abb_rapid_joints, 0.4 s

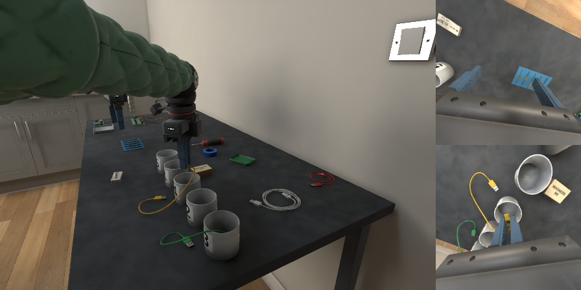R joints 119 45 -119 98 108 -80 98, 812 -275 110, 1 0 -100, 79 62 1, 10. L joints 98 43 -85 107 -82 98 -115, 739 153 138, 0 0 -100, 0 100 0, 110. Torso joints 465. Base. Camera 574 -787 360, 52 78 -34, 83 -56 -1
T_ROB_R: MoveAbsJ [119.4,45.4,-119.1,98.1,108.3,-79.8,98.0], vmax, fine, tool0;
T_ROB_R: g_MoveTo 9.8;
T_ROB_L: MoveAbsJ [97.8,43.0,-84.8,107.1,-81.8,98.2,-115.0], vmax, fine, tool0;
T_ROB_L: g_MoveTo 110.0;
Set_torso [465.3];
Set_base [0.0,0.0,0.0];

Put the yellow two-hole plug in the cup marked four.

T_ROB_R: MoveAbsJ [117.7,45.4,-120.4,98.6,107.4,-77.1,98.1], vmax, fine, tool0;
T_ROB_R: g_MoveTo 0.0;
T_ROB_L: MoveAbsJ [97.8,43.0,-84.8,107.1,-81.8,98.2,-115.1], vmax, fine, tool0;
Set_base [-0.1,0.0,0.0];
